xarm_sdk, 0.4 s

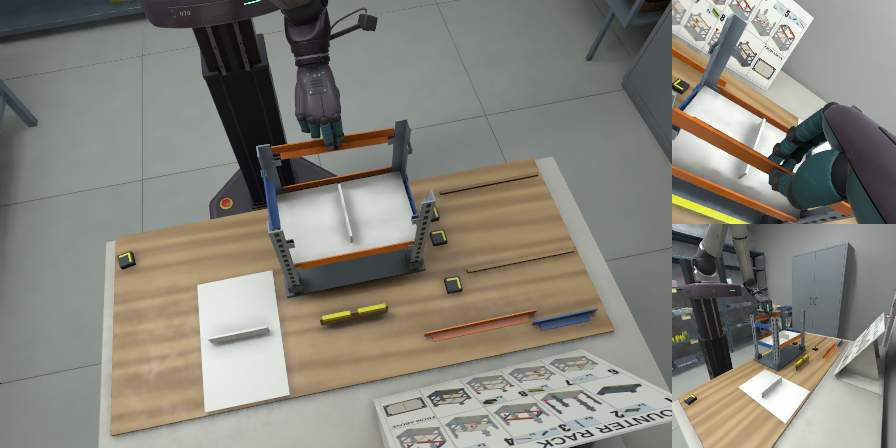R 369 184 270, 13 2 -99, 99 -8 13, 0, tips 15 39 124, 24 52 125, 6 53 125, -10 43 56, -22 42 51. Base. Camera 932 117 992, -47 5 -88, 19 98 -5
arm.set_servo_cartesian([368.5, 183.7, 270.1, 172.7, -1.8, 85.7])
arm.set_gripper_position(0)
arm.move_thumb(15.2, 38.6, 123.8)
arm.move_index(23.9, 52.5, 125.5)
arm.move_middle(6.4, 53.3, 124.8)
arm.move_ring(-10.2, 42.6, 55.8)
arm.move_little(-21.7, 41.6, 51.0)
base.move(0.0, 0.0, 0.0)

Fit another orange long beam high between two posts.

arm.set_servo_cartesian([371.8, 184.9, 268.9, 172.8, -1.7, 87.4])
arm.move_thumb(16.2, 46.0, 121.4)
arm.move_index(22.9, 48.4, 124.5)
arm.move_middle(6.3, 49.8, 123.0)
arm.move_ring(-10.6, 42.1, 56.1)
arm.move_little(-21.0, 40.7, 51.8)
base.move(0.0, 0.2, 0.0)
